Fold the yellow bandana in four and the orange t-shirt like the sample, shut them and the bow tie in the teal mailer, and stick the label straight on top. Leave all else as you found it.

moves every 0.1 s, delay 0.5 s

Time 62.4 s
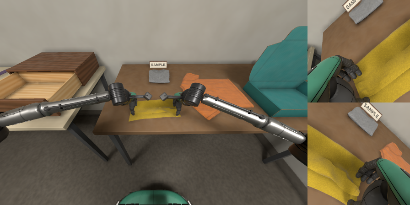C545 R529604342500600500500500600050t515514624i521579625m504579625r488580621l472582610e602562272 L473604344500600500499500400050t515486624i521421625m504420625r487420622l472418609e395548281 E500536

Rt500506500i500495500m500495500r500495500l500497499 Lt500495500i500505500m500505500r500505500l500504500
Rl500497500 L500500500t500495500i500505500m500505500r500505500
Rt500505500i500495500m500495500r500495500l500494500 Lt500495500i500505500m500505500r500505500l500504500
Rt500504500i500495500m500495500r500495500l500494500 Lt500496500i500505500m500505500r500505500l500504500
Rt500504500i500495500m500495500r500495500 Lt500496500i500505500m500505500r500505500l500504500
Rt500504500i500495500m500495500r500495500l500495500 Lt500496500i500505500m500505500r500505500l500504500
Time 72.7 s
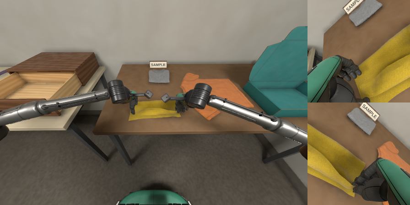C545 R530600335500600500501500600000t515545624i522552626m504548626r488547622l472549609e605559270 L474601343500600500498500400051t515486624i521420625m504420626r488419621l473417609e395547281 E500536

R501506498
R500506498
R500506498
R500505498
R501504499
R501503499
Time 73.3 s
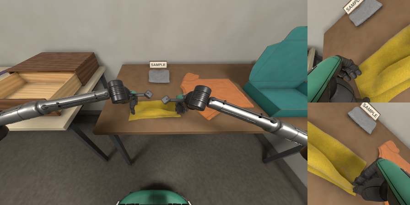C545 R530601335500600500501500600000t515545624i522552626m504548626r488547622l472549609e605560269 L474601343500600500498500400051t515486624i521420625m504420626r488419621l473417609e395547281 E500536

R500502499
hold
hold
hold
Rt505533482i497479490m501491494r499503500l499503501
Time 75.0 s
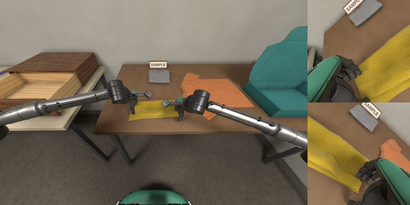C545 R530605334500600500501500600052t515513624i521580625m504580625r488579622l471579610e606561268 L474601343500600500498500400051t515486624i521420625m504420626r488419621l473417609e395547281 E500536

R500494499 L497493499
R501489498500499500500 L494488499
R501486497500498500500 L491486499500499500500
R500485498500497500500 L489484498500500500500
R499484499500496500500 L487483498500501501500
R498484500500495500500 L485483498500503501500
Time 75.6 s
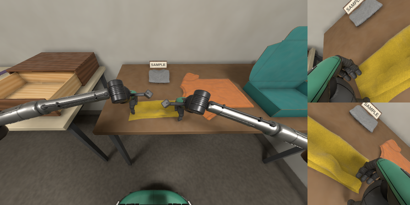C545 R530604334500600501500499600050t515514624i521579625m504579625r487580621l472582609e606561268 L473600343500600500499500400051t515486624i521420625m504420626r488419621l473417609e395547281 E500536

R498484500500494500500 L484484497500504500500
R497485501500494500500 L484485497500504500500
R496487501500494500500 L484486497500503500500
R495489501500494501500 L485488497500503500500e489490488
R496491502500495501500 L487491497500503500500
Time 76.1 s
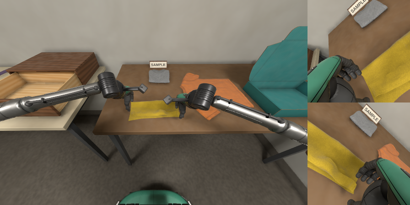C545 R530597333500600500495500600050t515514624i521579625m504579625r487580621l472582609e607558268 L468593343499600500498500400051t515486624i521420625m504420626r488419621l473417609e392544278 E500536

R498494502500497500500 L491495498
L496498499
hold
hold
R499501500499501500500 L503501500499500500500
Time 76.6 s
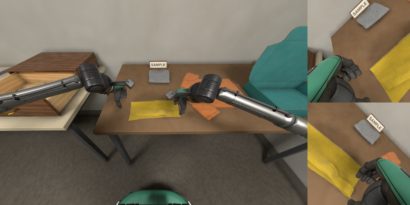C545 R528591334500600501485499599050t515514624i521579625m504579625r487580621l472582609e607556269 L460586341499600500492500400051t515486624i521420625m504420626r488419621l473417609e385540272 E500536

R499502501498501500500 L505503501498499500500
R498503503497502500500e496498506 L507505502497499500500
R499504504496503499500 L508506503496499500500
R499504504496503499500 L509507503496499500500
R498505504495503499500 L510508503496498500500
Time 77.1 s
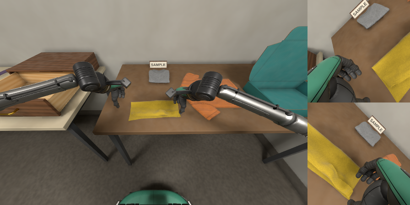C545 R528590334500600500483500599050t515514624i521579625m504579625r487580621l472582609e607556269 L459585341499600500491500400051t515486624i521420625m504420626r488419621l473417609e383539270 E500536

R498505505495503500500 L511509503495498500500
R498506505495503500500 L511509503495499500500
R499507505495504499500 L511510503495499500500
R499507505494504499500 L511510503495498500500
R498507506494504500500 L511511504495498500500
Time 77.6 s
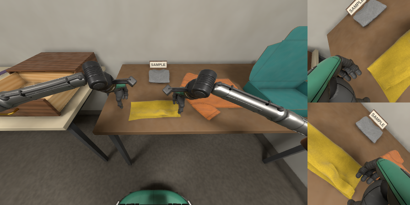C545 R527592335501600494487506599050t515514624i521579625m504579625r487580621l472582609e605555272 L462588342499600494492494400051t515486624i521420625m504420626r488419621l473417609e387540274 E500536

R498507506495504500500 L511511504494498500500
R498508506495504500500 L511511504494498500500
R498508505495503499500 L511511503495498500500
R499508503495503499500 L509511502495498500500
R500509502496503500500 L506511502496499500500
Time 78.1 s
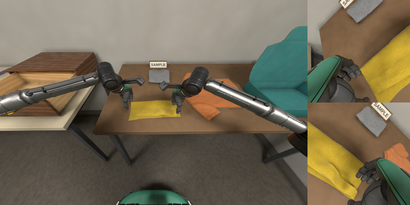C545 R527595338501599484494516599050t515514624i521579625m504579625r487580621l472582609e601557276 L468593343500599485495485401051t515486624i521420625m504420626r488419621l473417609e393542280 E500536

R500510500 L503510501498499500500
R500510497 L501510499
R500509496 L500508499
R500508496 L499507499500500500500
R500505498 L500504499e500498501
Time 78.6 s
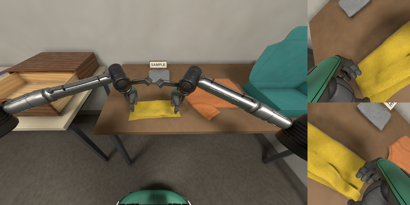C545 R526599340500597475500525597050t515514624i521579625m504579625r487580621l472582609e596558279 L473599344500597475499475403051t515486624i521420625m504420626r488419621l473417609e400545285 E500536

hold
hold
hold
hold
R500500499
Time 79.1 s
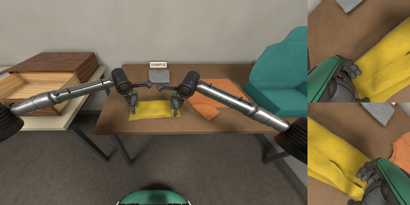C545 R526604339500597474501526597050t515514624i521579625m504579625r487580621l472582609e596560278 L474603344500597474499474403051t515486624i521420625m504420626r488419621l473417609e401547286 E500536

hold
hold
L500501499
hold
L500502499
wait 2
L500501500
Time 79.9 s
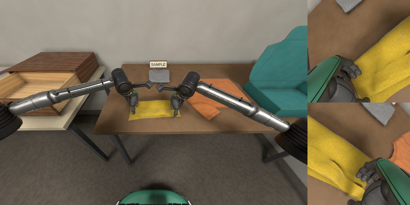C545 R526604339500597474501526597050t515514624i521579625m504579625r487580621l472582609e596560278 L474603344500597474499474403051t515486624i521420625m504420626r488419621l473417609e401546286 E500536

hold
L500501499
L500501499
hold
L500501499
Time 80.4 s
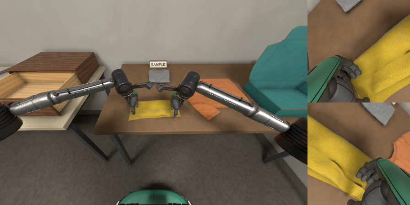C545 R526604339500597474501526597050t515514624i521579625m504579625r487580621l472582609e596560278 L474604344500597474499474403051t515486624i521420625m504420626r488419621l473417609e401546286 E500536

hold
hold
Lm500499500
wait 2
R500500498
R500500497
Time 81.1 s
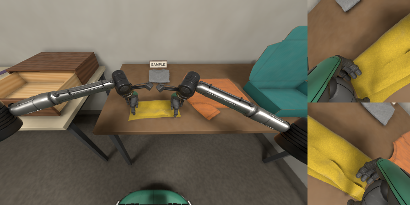C545 R526604339500597474501526597050t515514624i521579625m504579625r487580621l472582609e596560278 L474605344500597474499474403051t515486624i521420625m504420625r488419621l473417609e401547285 E500536

R500500496
R501499495
R501499494
R500499494
R500500494 Lm499499499
R500500494
R500499494
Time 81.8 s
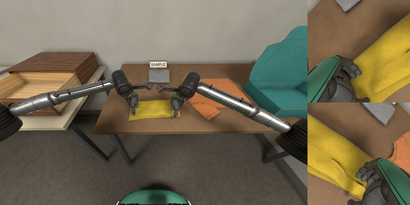C545 R526604337500597474501526597050t515514624i521579625m504579625r487580621l472582609e596560278 L474605343500597474499474403051t515486624i521420625m504420625r488419621l473417609e401547285 E500536

R500498494 Li501499500m500500501
R500497494
R500496494
R499495494 Lm501501500
R500495495
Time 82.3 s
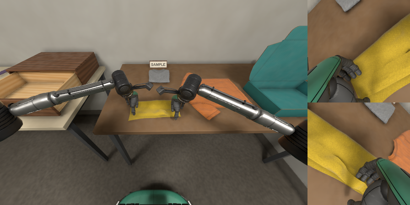C545 R526604334500597474501526597050t515514624i521579625m504579625r487580621l472582609e598560276 L474605343500597474499474403052t515486624i521420625m503419625r488419621l473417609e401547285 E500536

R500496495
R500496495
R500497495 Li499500500
R500497495
R500497496e502495500
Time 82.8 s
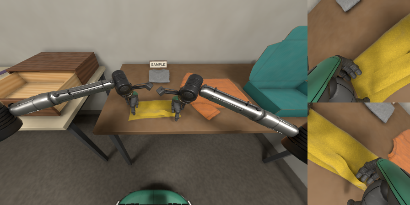C545 R526602331500597474501526597050t515514624i521579625m504579625r487580621l472582609e599560275 L474605343500597474499474403052t515486624i522420625m504419625r488419621l473417609e401547285 E500536

R500497497
R500497497
hold
hold
Lm499500500
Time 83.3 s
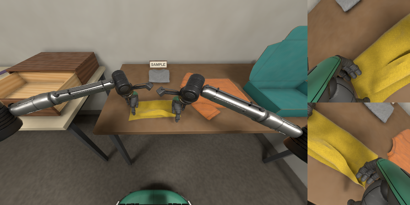C545 R526601329500597474501526597050t515514624i521579625m504579625r487580621l472582609e600560275 L474605343500597474499474403051t515486624i521420625m504420625r488419621l473417609e401547285 E500536

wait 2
R500499498
R500500497 Lm500499500
R499500495 Li501500500
R499501495
R499501495499500499500 Lm501500500
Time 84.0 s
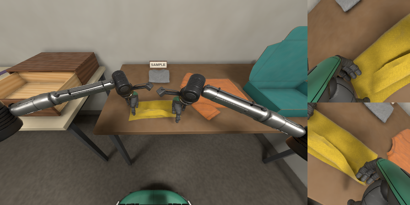C545 R526600328500597474501526597050t515514624i521579625m504579625r487580621l472582609e600559275 L474605344500597474499474403051t515486624i521420625m504420625r488419621l473417609e401547285 E500536

R500501495 Li500499500
R499501494
R499502494
R498503494
R498504495
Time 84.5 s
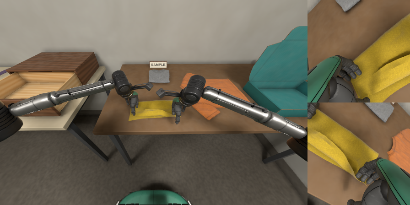C545 R526600326500597474501526597050t515514624i521579625m504579625r487580621l472582609e601559274 L474605344500597474499474403052t515486624i521420625m504420625r488419621l473417609e401547285 E500536

R498505496
R499505498 Lm500499501
R499505499
R499505499
R498504500 Lm499499500
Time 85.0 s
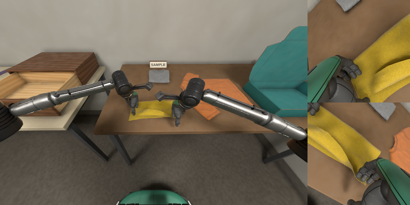C545 R525601323500596474501526596050t515514624i521579625m504579625r487580621l472582609e601559274 L474605344500597474499474403052t515486624i521420625m504420625r488419621l473417609e401547285 E500536

R499503500 Li499500501
hold
hold
hold
Lm501500500
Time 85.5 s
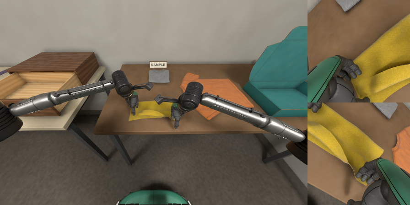C545 R524604322500596473501527596050t515514624i521579625m504579625r487580621l472582609e601561273 L474605344500597474499474403052t515486624i521419625m504420626r488419621l473417609e401547285 E500536

hold
Li500499499
Li501499499
hold
hold
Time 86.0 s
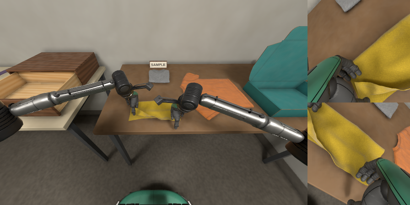C545 R524605322500596473501527596050t515514624i521579625m504579625r487580621l472582609e601561273 L474605344500597474499474403052t515486624i520420626m503419625r488419621l473417609e401547286 E500536

L500498500
L499496500m499500500
L499495499
L499494499
L500495498
L500496498499500501500
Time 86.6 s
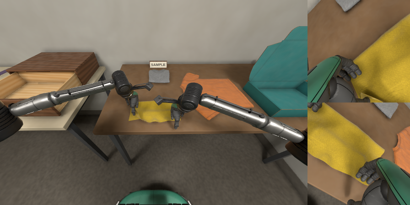C545 R524605322500596473501527596050t515514624i521579625m504579625r487580621l472582609e601561273 L474605344500597474499474403052t515486624i521420625m504419625r488419621l473417609e401547285 E500536

L499498497
L499498496500500500500
L499499493
L500499492
L500500491
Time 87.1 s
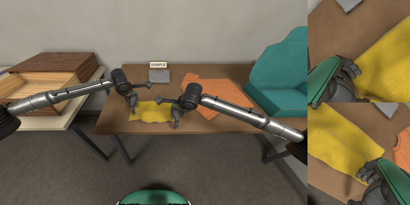C545 R524605322500596473501527596050t515514624i521579625m504579625r487580621l472582609e601561273 L473603343500597474499474403052t515486624i521419625m503419625r488419621l473417609e400546285 E500536

L500500490
L499500489
L499499489
L499499490
L500498491
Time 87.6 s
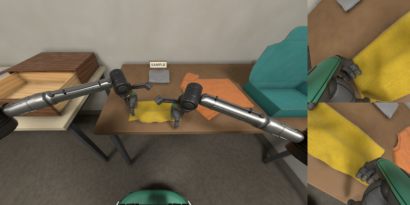C545 R524605322500596473501527596050t515514624i521579625m504579625r487580621l472582609e601561273 L473602340500596474499474404052t515486624i521419625m503419625r488419621l473417609e399546284 E500536

L500497491
L500496491
L500497491
L500498491
L500499491
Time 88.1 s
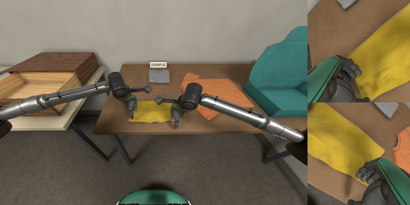C545 R524605322500596473501527596050t515514624i521579625m504579625r487580621l472582609e601561273 L473602335500597474500474403052t515486624i521419625m503419625r488419621l473417609e397546283 E500536

L500499491
L500500491
L500501491
L500501492
L500502494
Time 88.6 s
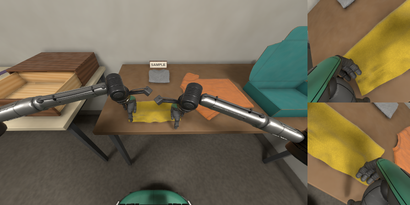C545 R524605322500596473501527596050t515514624i521579625m504579625r487580621l472582609e601561273 L473601330500597474499474403052t515486624i521419625m503419625r488419621l473417609e395546281 E500536

L500503495
L500504496
L500504496
L500504497e499498500
L500504498
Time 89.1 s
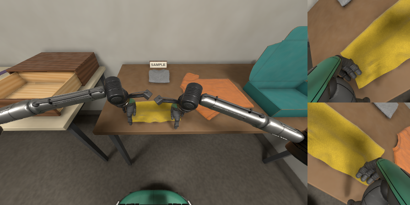C545 R524605322500596473501527596050t515514624i521579625m504579625r487580621l472582609e601561273 L472601326500596474499474404052t515486624i521419625m503419625r488419621l473417609e394546280 E500536

L500504498
hold
hold
hold
R500497500501500500500 L500495500
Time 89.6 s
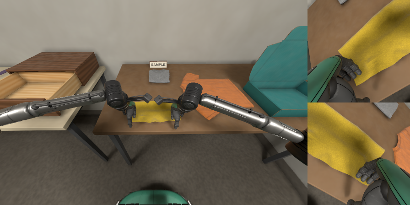C545 R524605322500596473501527596050t515514624i521579625m504579625r487580621l472582609e601561273 L472603324500596474499474404052t515486624i521419625m503419625r488419621l473417609e393546279 E500536

R500493500502499500500 L500491501501500500500
R500490500 L499487501502500500500
R500489500502498500500 L498485500502500500500
R500488501503498501500 L498484500502501500500
R499488501503498501500 L497485501502501500500
R499489501503498500500 L495486502503501500500
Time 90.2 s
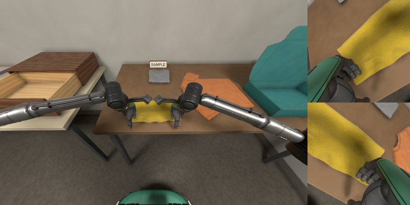C545 R524604322500597474501526596050t515514624i521579625m504579625r487580621l472582609e601561273 L472604324500596474499474404052t515486624i521419625m503419625r488419621l473417609e393546279 E500536

R499490502503497500500 L492487502503502500500
R500490503503496500500 L488487502503503500500
R500490504504496501500 L485488503503503500500
R499491505504495501500 L481488504504504499500
R499491506504495500500 L479489504504504499500
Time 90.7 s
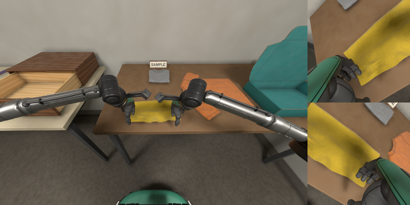C545 R524599323500598478498522598050t515514624i521579625m504579625r487580621l472582609e602559273 L472597325500597477499477403052t515486624i521419625m503419625r488419621l473417609e392544278 E500536

R499492506504495500500 L475489504503504500500
R499493506504495500500 L474490504503503500500
R498494506504495501500 L474490504504503500500
R498494505503494501500 L475490504504504500500
R498495505503494501500 L476490504503504500500
